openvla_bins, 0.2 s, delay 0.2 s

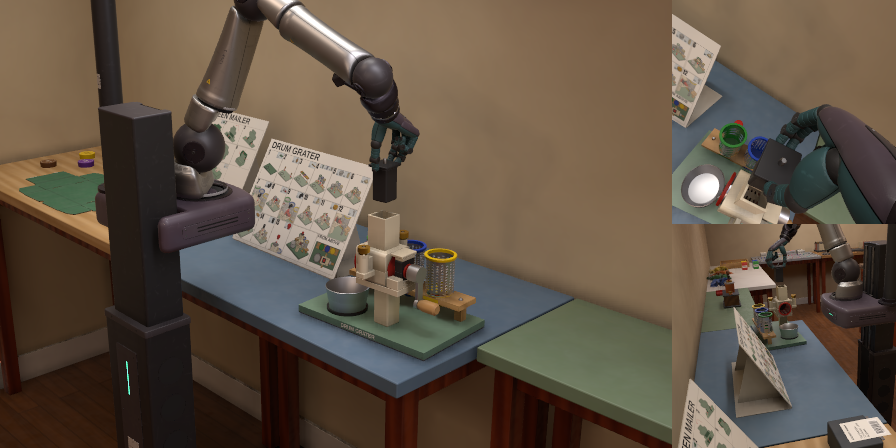R 103 -129 1922, -15 88 45, 66 -25 71, 45, tips 15 16 124, 24 75 125, 6 76 125, -10 42 56, -22 42 51. Base. Camera 1759, 0 -95 -32

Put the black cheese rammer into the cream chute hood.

128 131 129 128 128 128 80 128 129 128 128 128 128 129 129 129 128 129 127 128 128 128 128 128 128
